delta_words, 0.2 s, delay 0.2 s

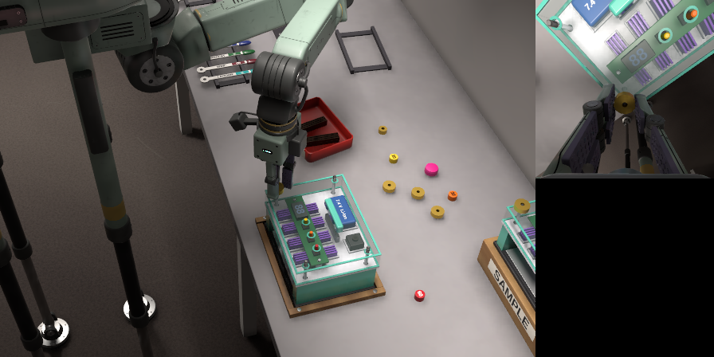R 20 1008 933, 0 100 0, -41 0 -91, 23. Base. Camera 1135, 0 73 68, 100 0 0

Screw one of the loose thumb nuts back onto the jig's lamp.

R left 1 cw 51 close 9 B500500500
